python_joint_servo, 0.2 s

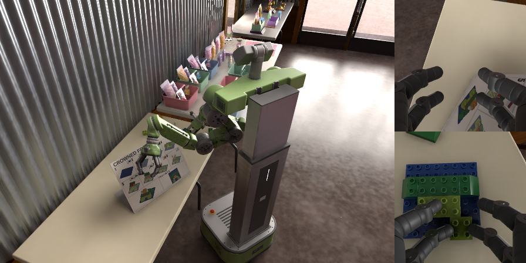R joints -45 -27 73 61 16 -98 147, 462 100 44, 47 14 -87, 28 -96 0, 44, tips 18 -30 147, 18 30 147, -18 18 144, -18 -17 144. L joints 70 -37 95 74 90 138 -97, 73 606 233, -45 46 -77, 71 71 0, 43, tips 18 30 146, 18 -30 147, -18 -30 147, -18 30 147. Torso joints 598. Base. Camera -924 959 1279, 67 -43 -60, -54 -84 1
right.servo_j([-0.782, -0.468, 1.280, 1.067, 0.284, -1.710, 2.567])
right.gripper.move(0.044)
right.move_thumb(0.018, -0.030, 0.147)
right.move_index(0.018, 0.030, 0.147)
right.move_middle(-0.018, 0.018, 0.144)
right.move_ring(-0.018, -0.017, 0.144)
left.servo_j([1.223, -0.648, 1.658, 1.286, 1.579, 2.400, -1.687])
left.gripper.move(0.043)
left.move_thumb(0.018, 0.030, 0.146)
left.move_index(0.018, -0.030, 0.147)
left.move_middle(-0.018, -0.030, 0.147)
left.move_ring(-0.018, 0.030, 0.147)
torso.move(0.598)
base.move(0.000, 0.000, 0.000)

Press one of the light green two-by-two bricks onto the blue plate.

right.servo_j([-0.780, -0.469, 1.269, 1.062, 0.281, -1.697, 2.563])
right.move_middle(-0.018, 0.003, 0.139)
right.move_ring(-0.018, -0.003, 0.138)
left.servo_j([1.221, -0.646, 1.661, 1.281, 1.575, 2.403, -1.688])
left.move_index(0.018, -0.030, 0.146)
left.move_middle(-0.018, -0.030, 0.146)
left.move_ring(-0.018, 0.030, 0.146)
